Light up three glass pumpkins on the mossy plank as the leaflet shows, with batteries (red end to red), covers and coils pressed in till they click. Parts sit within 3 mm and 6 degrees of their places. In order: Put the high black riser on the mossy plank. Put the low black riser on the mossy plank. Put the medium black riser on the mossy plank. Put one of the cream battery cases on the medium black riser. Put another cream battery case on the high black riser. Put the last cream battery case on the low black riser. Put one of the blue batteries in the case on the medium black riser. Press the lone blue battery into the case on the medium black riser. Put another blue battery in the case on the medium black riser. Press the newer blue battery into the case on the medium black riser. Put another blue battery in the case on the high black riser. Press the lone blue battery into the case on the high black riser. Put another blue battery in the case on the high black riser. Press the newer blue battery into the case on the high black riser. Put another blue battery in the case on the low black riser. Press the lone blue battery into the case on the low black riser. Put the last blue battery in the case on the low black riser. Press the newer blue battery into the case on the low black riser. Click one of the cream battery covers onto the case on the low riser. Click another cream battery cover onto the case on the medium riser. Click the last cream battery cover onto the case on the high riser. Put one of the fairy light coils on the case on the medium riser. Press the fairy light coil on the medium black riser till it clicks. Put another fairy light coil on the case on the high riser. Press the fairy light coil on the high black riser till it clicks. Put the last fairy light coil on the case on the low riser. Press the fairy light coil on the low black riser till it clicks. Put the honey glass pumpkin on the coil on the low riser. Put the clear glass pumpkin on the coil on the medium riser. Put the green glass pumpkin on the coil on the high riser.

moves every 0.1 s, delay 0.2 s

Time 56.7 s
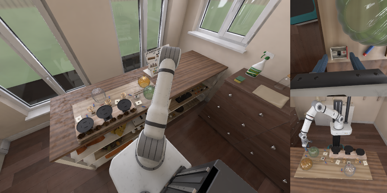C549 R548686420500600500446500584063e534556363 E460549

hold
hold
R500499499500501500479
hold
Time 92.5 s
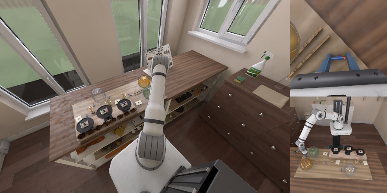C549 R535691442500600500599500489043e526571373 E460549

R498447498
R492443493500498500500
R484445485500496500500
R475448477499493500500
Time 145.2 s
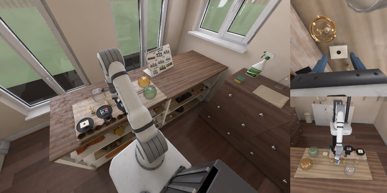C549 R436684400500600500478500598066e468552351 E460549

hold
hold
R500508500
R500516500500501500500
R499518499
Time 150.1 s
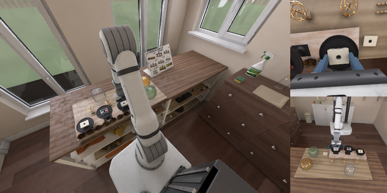C549 R459666376500600500585500552057e484528332 E460549

hold
hold
R500503500500500500510
R500501500500500500508
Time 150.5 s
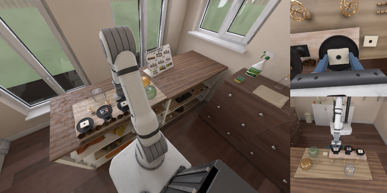C549 R459666377500600500585500552057e484529333 E460549

R500500500
hold
hold
hold
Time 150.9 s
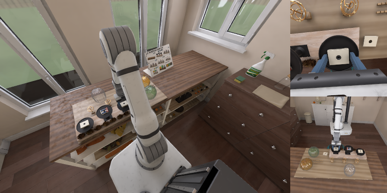C549 R459666376500600500585500552065e484529333 E460549

hold
R501490500
R503482502
R511481507500501500500
R520488514500502500500
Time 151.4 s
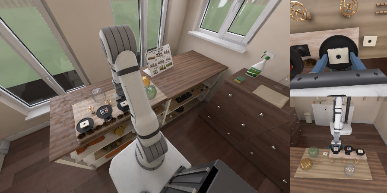C549 R460664376500600500585500552065e485528332 E460549

R531495523500503500500
R540502529500504500500
R544510531500504500500
R543518531500504500500
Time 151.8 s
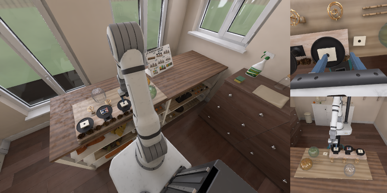C549 R469660384500600500587500550065e490526331 E460549

R535527525500503499500
R526534519500502499500
R514539511
R506540504
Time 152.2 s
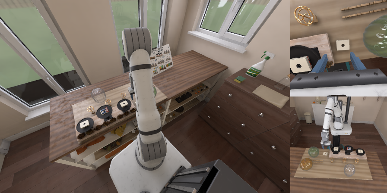C549 R485668395500600499589500545065e497532342 E460549

R502531501
R500520500501501500500
R500509500
hold
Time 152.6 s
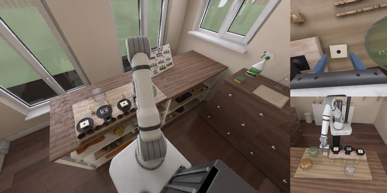C549 R488683397500600500589500545065e498541353 E460549

hold
R500508500
R500516500
R500518500
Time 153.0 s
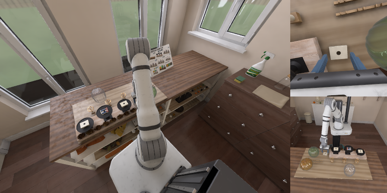C549 R488685397500600500590500544065e497543355 E460549

R500513500
R500507499
hold
hold
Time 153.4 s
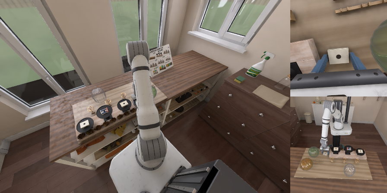C549 R488691397500600500590500544065e497547359 E460549

R500500500500500500480
hold
hold
hold
hold
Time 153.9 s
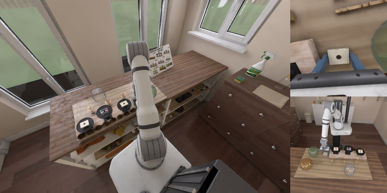C549 R488691397500600500590500544059e497548359 E460549

hold
R500488500
R499474499
R494458495
R488448491500499500500
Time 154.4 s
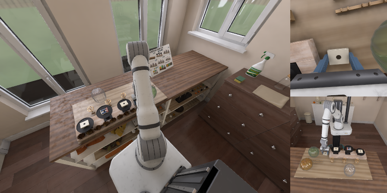C549 R488690397500600500590500544057e497547358 E460549

R480443487
R473445482499499500500
R464455476499498500500
R456465470
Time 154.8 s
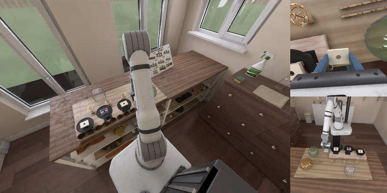C549 R483670394500600501589500545057e496533344 E460549

R449475465499498500500
R444481463499497500500
R441484461500497501500
R441484461500497501500
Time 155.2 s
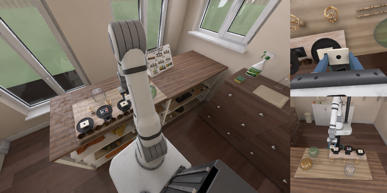C549 R466654382501600500588499547057e491524328 E460549

R443485462499497501500
R446486465
R455489470499498501500
R465493476
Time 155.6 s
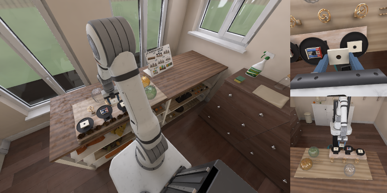C549 R442647366500600501586499551057e483521317 E460549

R476504484
R484516491500499500500
R492520496
R497517499
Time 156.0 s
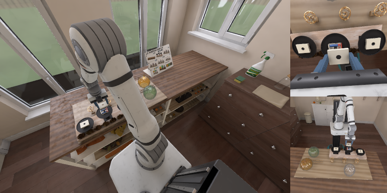C549 R427644356500600500585500552057e478521312 E460549

R500510500
hold
hold
hold
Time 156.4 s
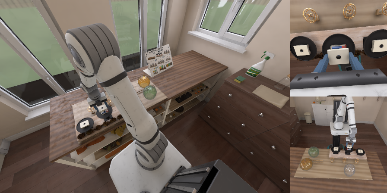C549 R425651354500600500585500553057e473524314 E460549

R501506500
R501513500
R501516500
R500514500
